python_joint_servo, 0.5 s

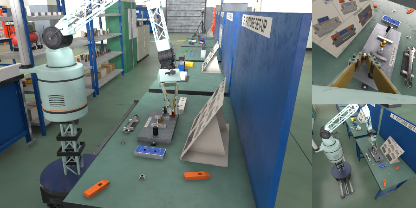R joints 104 54 112 -92 34 -24, -349 -717 64, -60 -8 -80, -14 99 0, 19. Torso joints 220. Base. Camera -1640 -615 586, 94 -1 -35, -1 -100 0
arm.servo_j([1.821, 0.936, 1.954, -1.614, 0.597, -0.425])
arm.gripper.move(0.019)
torso.move(0.220)
base.move(0.000, 0.000, 0.000)

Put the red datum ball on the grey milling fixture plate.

arm.servo_j([1.822, 0.943, 1.952, -1.623, 0.596, -0.416])
arm.gripper.move(0.016)
